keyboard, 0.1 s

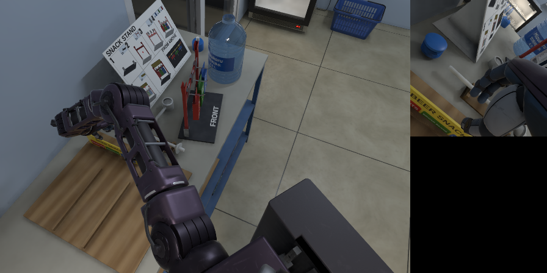R -347 809 578, 0 100 1, 40 -1 92, 27, tips 12 20 104, 20 59 105, 5 59 105, -8 34 55, -18 33 50. Base. Camera 962, 0 82 57, 100 0 0

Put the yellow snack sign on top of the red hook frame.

> f12 w1 e1
